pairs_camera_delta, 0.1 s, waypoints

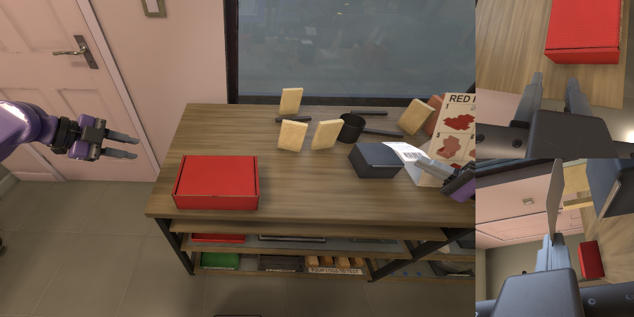R 512 10 557, -69 -52 50, 0 69 72, 0. L -280 -26 529, 65 20 73, -3 97 -24, 30. Base. Head 0 46. Camera 1338, 0 -69 -72

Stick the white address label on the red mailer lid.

R: position x=-1 y=+1 z=-1 rotation rx=+0.0 ry=+0.1 rz=+0.2 grip=+1 | L: position x=+1 y=+1 z=+0 rotation rx=+0.1 ry=+0.0 rz=+0.0 | base forward=-22 left=+0 turn_left=+2.0 | head pan=+1.0 tilt=+0.0
